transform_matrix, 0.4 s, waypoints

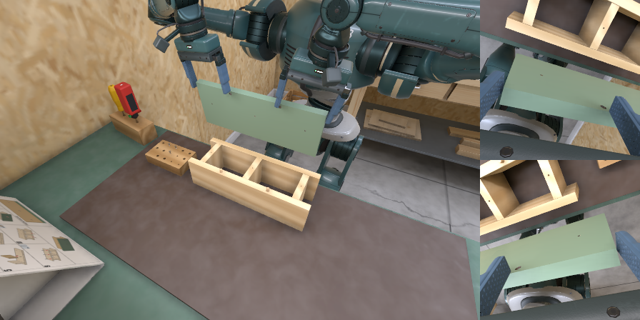R 344 -183 1145, -9 15 -98, 1 -99 -15, 110. L 297 71 1142, -3 -17 -98, 31 -94 16, 110. Base. Camera 743 248 1429, -55 -46 -70, -62 78 -2
right matrix: 0.996 0.013 -0.088 0.344 0.026 -0.988 0.150 -0.183 -0.085 -0.151 -0.985 1.145; gripper: 0.110
left matrix: 0.950 0.312 -0.026 0.297 0.303 -0.937 -0.174 0.071 -0.079 0.158 -0.984 1.142; gripper: 0.110
base: 0.000 0.000 0.000

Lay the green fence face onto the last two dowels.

right matrix: 0.996 -0.003 -0.089 0.342 0.015 -0.981 0.194 -0.175 -0.088 -0.194 -0.977 1.147
left matrix: 0.946 0.325 -0.006 0.299 0.316 -0.923 -0.222 0.062 -0.078 0.208 -0.975 1.144
base: -0.003 0.016 0.000
